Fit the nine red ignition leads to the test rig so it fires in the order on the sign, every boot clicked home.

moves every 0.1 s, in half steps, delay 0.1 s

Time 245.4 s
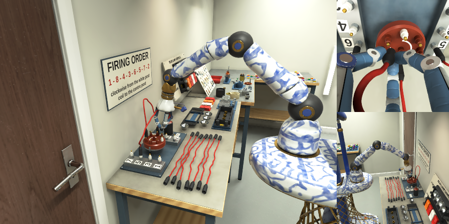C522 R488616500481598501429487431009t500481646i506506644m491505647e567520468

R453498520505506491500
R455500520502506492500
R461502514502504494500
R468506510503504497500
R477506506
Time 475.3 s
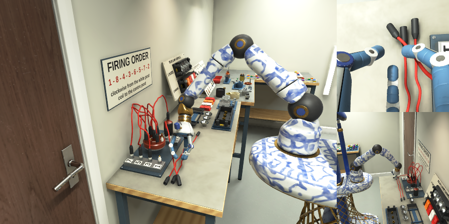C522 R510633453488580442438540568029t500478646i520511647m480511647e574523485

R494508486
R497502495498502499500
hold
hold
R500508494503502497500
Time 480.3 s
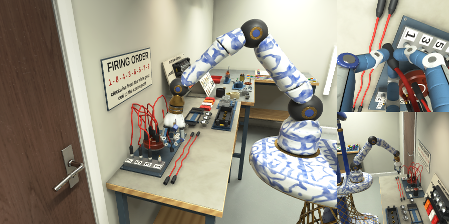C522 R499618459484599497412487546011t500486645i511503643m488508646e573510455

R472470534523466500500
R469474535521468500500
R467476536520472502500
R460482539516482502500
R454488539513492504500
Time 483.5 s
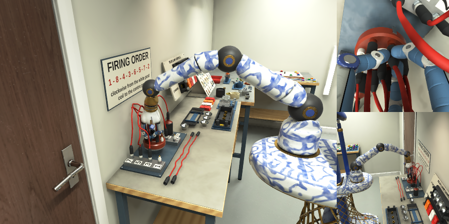C522 R475621486491598520408484536010t500487644i514498643m495512643e554532458

Rm523475476
Rt500521486i469498480m516473479
Rt500518488i472501482m512472481
R497504497
R496512501
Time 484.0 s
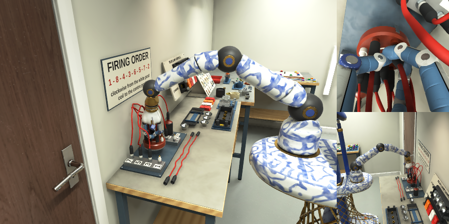C522 R476622487492598520408485536011t500492641i509488638m508516638e554532458

R495522503
R495532503
R495536503
R495534503
hold
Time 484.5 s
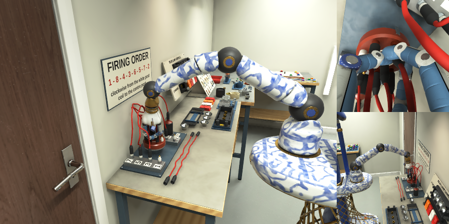C522 R476623487491597521408484536012t500493641i509488637m510517637e553533458

hold
hold
Rt500516491i476499485m510476485
Rt500508496i485504494m501482495
Rt500492504i502514505m484492507
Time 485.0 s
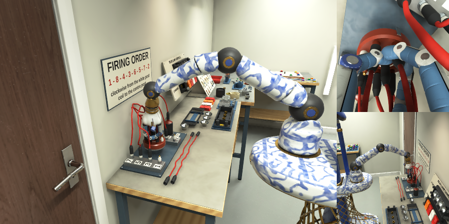C522 R476624487492598520408485536013t500492640i509487637m511517635e553533459

Rt500485506i513520509m472499511
Rt500483506i513520509m467501512
Rt500479505i506519507m472496510
Rt500460503i481499493m501486498
Rt500479503i465486479m528477480
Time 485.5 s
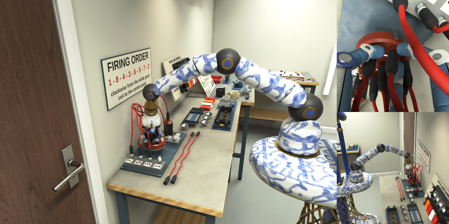C522 R475626487491598520408484535027t500476646i521505646m486514645e553534459

Rt500496500i462481469m539476468
Rt500517496i466482472m533481472
Rt500518494i463483471m534482472
Rt500513495i464484474m533483474
Rt500506497i467486476m531483476
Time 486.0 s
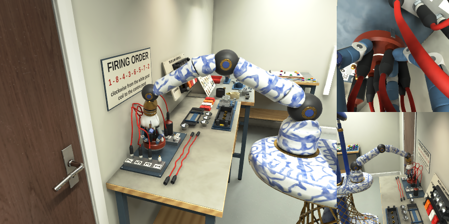C522 R473626487491598520408484536021t500462647i510501643m493504643e552535459

Rt500495504i516513504m479508504
Rt500506503i522519506m472512507
Ri523521510m471512509
Ri514512504m476505506
Rt500506499i501504501m488501502
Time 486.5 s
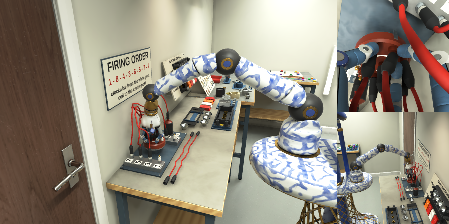C522 R475627487491598520408485536032t500471648i521508646m485513645e553534459

Rt500506498i497502499m491498501
R500502508i496501499m499497500
R498494508t500509497i491496497m510494497
R496488505t500513495i484491493m519490492
R496484505t500518492i479488488m524487487
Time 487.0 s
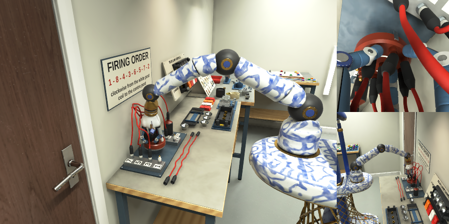C522 R475626487492598520408485536032t500477646i520512646m477512647e553534459

R496482501t500495502i504503502m496503502
R496480501t500492503i510505504
R498480501t500490503i512506505m487508506
R499482502t500494502i507503503m494504503
R500484500i501500501m498501501
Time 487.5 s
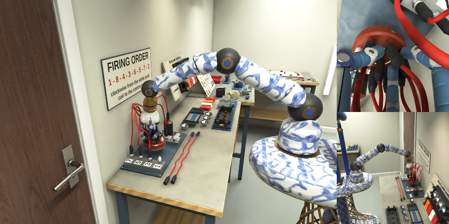C522 R474622487491598520408484536030t500476647i520512646m481511646e553533459

Rm501499500
Ri498499499
Rt500501500i498499499
Rt500502499
hold
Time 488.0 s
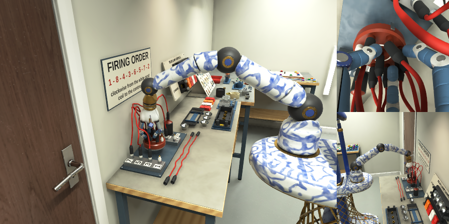C522 R474620487491598520408484536033t500474648i521512647m479512647e554533459

Rt500503499i498499499m502499499
Rt500506500i495497500m505497500
R501498498498500501500t500505500
R499498498495502503500t500505500i501500500m504498500
R499500498495502503500t500505500i502501500m505497500
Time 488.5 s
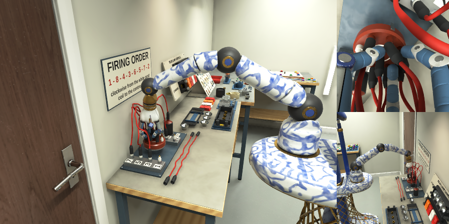C522 R474620487491598519408484536025t500480647i518510647m483510647e554532459

R499500498495500503500t500505500m505497500
R499500498495500503500t500505500i501501500m505497500
R499500498497500503500t500505500m505497500
R499500498497500503500t500505500m505497500
R501498498497500503500t500501500m505497500
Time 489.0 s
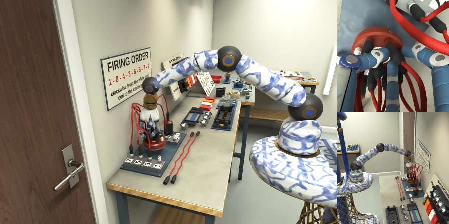C522 R473620486489598516409484537017t500486647i520512647m489506647e555532460

Rt500502499i497498499m503498498
R502500501t500515492i481489490m518490487
R504502501t500526484i468481479m530483474
R505504504t500531478i462478470m536480465
R505504504t500526482i466480475m532482471e503498511
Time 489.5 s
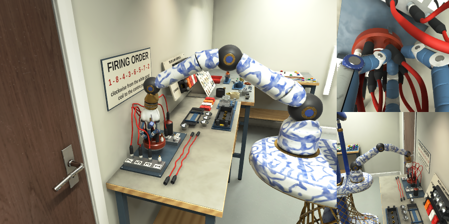C522 R474620486487598514409483537010t500490646i519511646m493504646e555531461

R505504504t500520487i472484482m525486479e503498511
R505504504t500522486i469482479m528484476e502500507
R503502503t500520488i472484483m525486480e502500501
hold
Ri472484482
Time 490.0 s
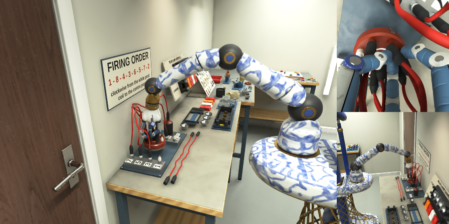C522 R475621487487598514409483537009t500491645i519511646m494503645e556530462

hold
hold
R503504503
R508508509
R508514509
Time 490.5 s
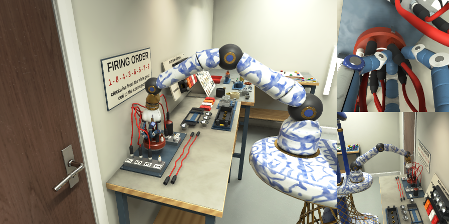C522 R475621487487598514409483537009t500491645i518512646m493502645e556530462

R506524508t500522486i470481480m528485476
R505532505t500525483i468479477m531484472
R505538505t500527480i466477473m534483467
R503538503m534483468
R503536505
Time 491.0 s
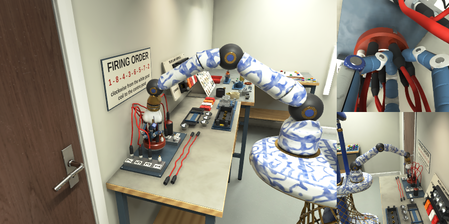C522 R476622488486598515409481537007t500493645i515514644m493502645e556530463

Rt500525482
hold
hold
R501524502
R501508502
R499502502
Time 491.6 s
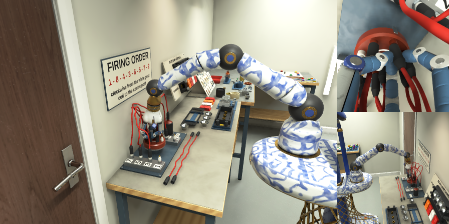C522 R476623488487598515409482537007t500493644i515515644m493502645e556531463

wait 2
R501504502i467477473
Rt500522485i470478478m530486474
R499502502500502500500t500507494i483486491m514495489
R498500499501506498500t500491501i498495500m495506500
R494498498501508496500t500487502i503498502m489510502
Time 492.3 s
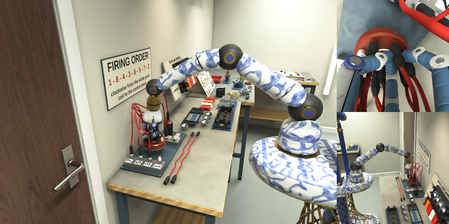C522 R475622488487598514409483537008t500492645i515514645m493501645e556530463

R494498498501508496500t500486502i504498502m488511502
R494496498499506496500t500491502i504497502m489511502
R494494498499506498500t500497501m492507501
R493494496501508498500t500501500i501499500m498502500
R495494496501508496500m502498500
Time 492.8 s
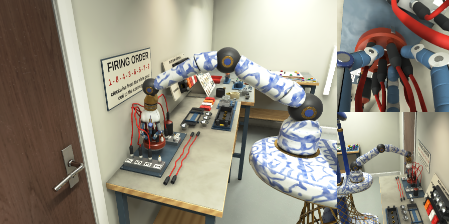C522 R474621487491598515411485543030t500477647i519511647m479513647e554533462

R495494496501506496500
Ri499501500
Rm501498500
R500500500
hold
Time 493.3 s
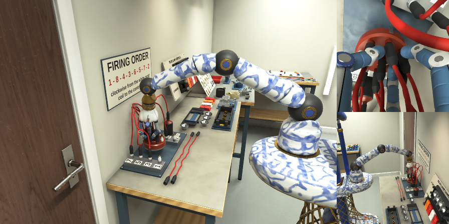C522 R473620487494599516413487547027t500478647i518511647m481511647e553535461

Rt500503500i497498500m503499500
Rt500505500i496497500m505498500
Rt500505500i495497500m505498500
Rt500505500i495497500m505497500
Rt500505500i495497500m505497500
Rt500500499i495497500m505497500
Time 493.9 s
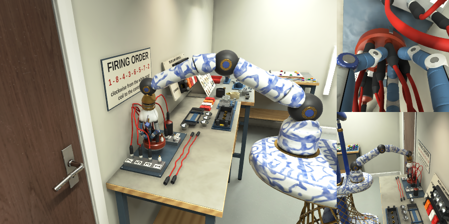C522 R473621487494599516413487547017t500483647i514508647m486509647e553535461

Rt500506497i493495496m507495496
Rt500519490i478487485m522487485
Rt500529483i466481471m534481471
Rt500532479i464480466m536479466
Rm536479467
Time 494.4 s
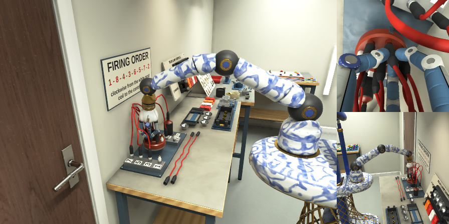C522 R473621486494599516413487547010t500487646i511506646m489507646e553535461

R500500500t500530480
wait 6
R501500502
R504504501
R508506502
hold
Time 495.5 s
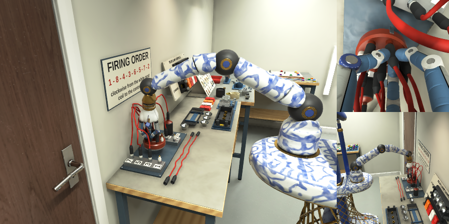C522 R474621486493599516413487547010t500487646i511507646m489508646e553535461

R506506502500500500500
R504506501
hold
hold
R505514504
R507522504
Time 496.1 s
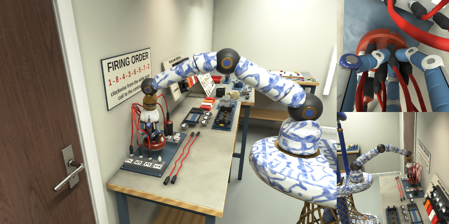C522 R474621487492598516413486547010t500488646i510507646m489508646e553534461

R507530504
R505536504
R503536503i466479469
R503528503
hold
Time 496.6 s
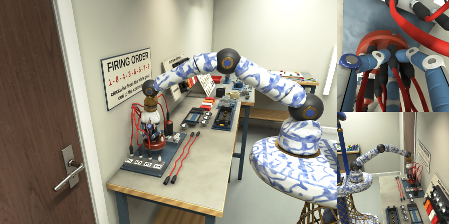C522 R475623487492598516413485547009t500488645i510507645m488508646e553534461

hold
R500508500t500524485i470481476m532480474
R498492499t500522487i473483480m529482478
R498490499t500520489i475484483m526484481
Rt500519490i476486484m525485483
Rt500518490i478487485m523486484
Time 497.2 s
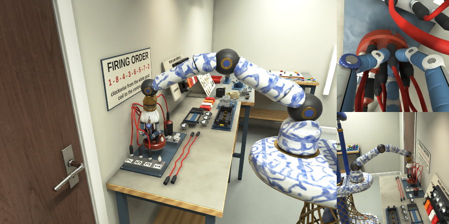C522 R474622487493599516413487547010t500487646i511507646m488507647e553534461

Rt500518490i478487485
Rt500517491i479488486m522487485
Ri480488487m521487486
R502492499m521488486
R502490499t500516491
hold
R502490499t500516492m520488487
